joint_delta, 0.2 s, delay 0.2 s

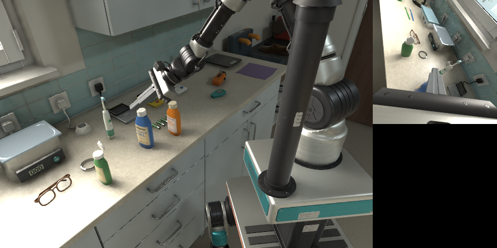R joints -27 28 24 121 112 22 3, 311 515 201, 5 78 -63, 88 25 39, 0. Torso joints 290. Camera -518 377 678, 82 -5 -56, -8 -100 -4

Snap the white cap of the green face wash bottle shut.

R436556543457446499497500
